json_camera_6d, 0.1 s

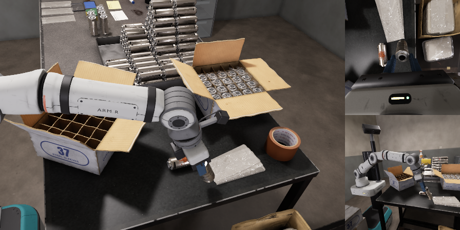R 66 127 735, 25 63 74, 37 64 -67, 37. Camera 1498, 6 -74 -67
{"arm": {"position": [0.066, 0.127, 0.735], "rotation": [0.897, -0.437, 0.069, 0.366, 0.643, -0.673], "gripper": 0.037}}

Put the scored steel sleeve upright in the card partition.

{"arm": {"position": [0.062, 0.120, 0.732], "rotation": [0.895, -0.440, 0.078, 0.374, 0.641, -0.670], "gripper": 0.034}}
